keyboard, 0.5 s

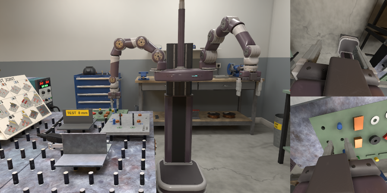R -247 387 1534, 0 100 -1, -100 0 3, 34. L 560 202 1056, 0 100 0, -100 0 3, 94. Base. Camera 481, 0 19 98, 100 2 0

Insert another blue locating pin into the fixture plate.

R> a9 f7 w72 L> w1
